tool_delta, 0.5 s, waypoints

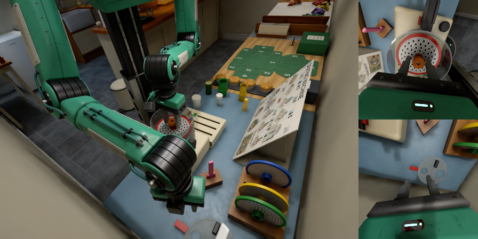R -48 456 158, 0 100 1, 98 0 -18, 44. L -81 421 430, 0 100 0, -83 0 56, 42. Base. Camera 628, -9 69 72, 99 13 0

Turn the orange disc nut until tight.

R499500500 L500500500500500506484
